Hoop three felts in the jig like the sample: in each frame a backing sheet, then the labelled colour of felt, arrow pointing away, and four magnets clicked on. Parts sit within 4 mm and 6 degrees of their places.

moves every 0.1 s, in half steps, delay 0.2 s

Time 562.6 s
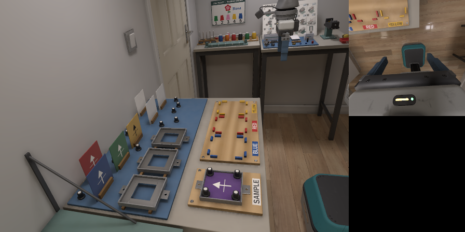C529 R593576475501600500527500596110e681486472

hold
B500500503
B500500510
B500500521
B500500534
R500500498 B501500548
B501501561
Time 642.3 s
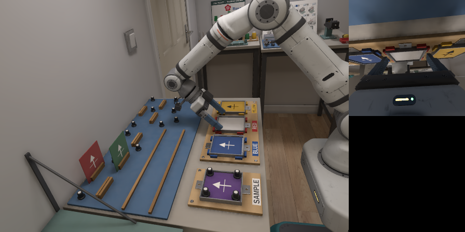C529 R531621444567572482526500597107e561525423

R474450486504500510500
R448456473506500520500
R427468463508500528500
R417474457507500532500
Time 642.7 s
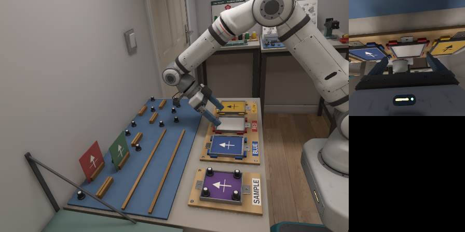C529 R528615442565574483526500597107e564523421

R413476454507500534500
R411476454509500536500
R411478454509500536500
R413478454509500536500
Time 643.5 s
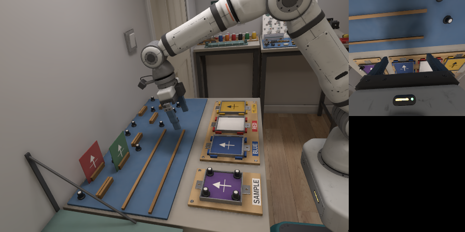C529 R491604424521598495526500597107e566518408

R409484454509500536500
R407486454509500536500
R407492452509500536500
R407494452509500536500
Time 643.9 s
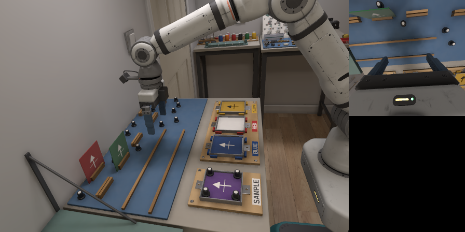C529 R472600414495600501526500596107e564519403

R405498452509500536500
R403502452509500534500
R411500454509500532500
R421500461507500530500
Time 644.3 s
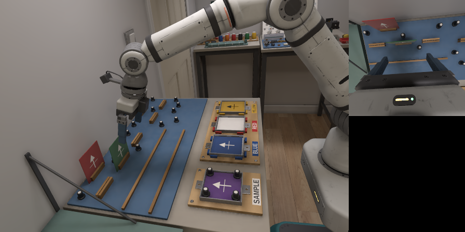C529 R448599402467594509526500596107e558523396

R433500469506500526500
R446502475506500520500
R464502483504500514500
R484500492
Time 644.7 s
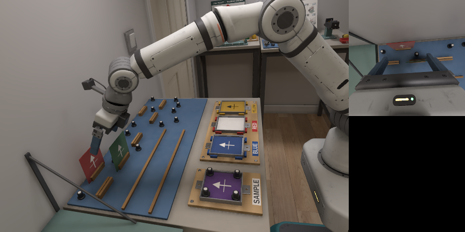C529 R432599394449585514527500596107e553528392

hold
hold
hold
hold
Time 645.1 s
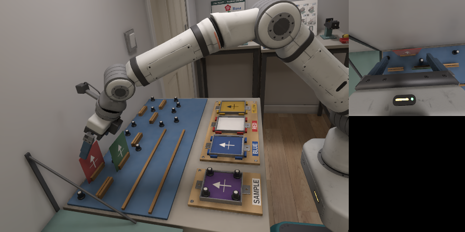C529 R429599392445582515527500596107e552529391

R492514504502500500500
R482530508
R476540508
R476538508
R480528506
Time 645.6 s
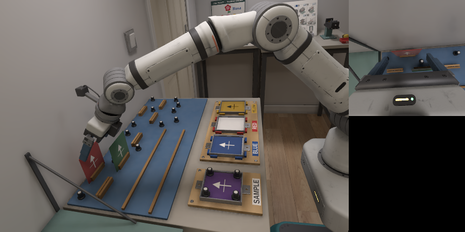C529 R427602393445582515527500596107e550531391

R486522504
R494512502
hold
hold
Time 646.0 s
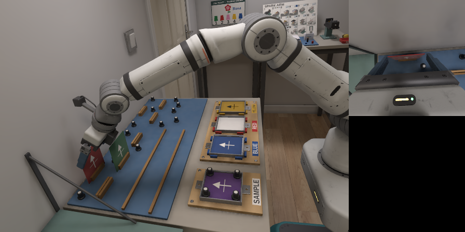C529 R422609394445582515527500596107e545536391

hold
hold
R500500500500500500486
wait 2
R500498500
hold
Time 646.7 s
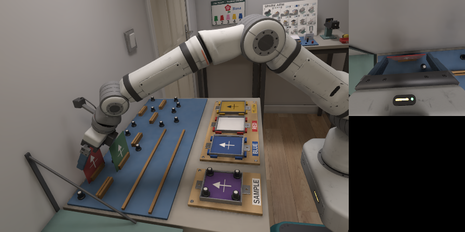C529 R422609394445582516527500596100e544536391

hold
R500488500
R500468500
R502446500
